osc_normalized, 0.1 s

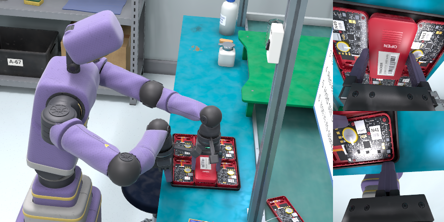R 371 -90 772, 22 1 -98, 4 -100 0, 0. L 480 -37 784, 1 -6 -100, -100 -4 -1, 63. Camera 408 -1341 1878, -4 82 -57, 100 8 5

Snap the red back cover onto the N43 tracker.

[0.000, 0.000, 0.000, 0.000, 0.000, 0.000, 1.00, 0.001, 0.003, -0.016, 0.000, 0.000, 0.000, -0.56]
